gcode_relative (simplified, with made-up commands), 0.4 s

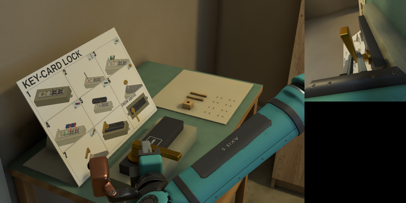R 661 365 116, 51 -86 0, -1 0 -100, 13. Camera 321 1074 701, 36 -79 -50, -92 -40 -2

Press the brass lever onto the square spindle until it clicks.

G91 G1 X-0.3 Y1.0 Z0.2 A-0.1 B-0.1 C0.1 S31.0
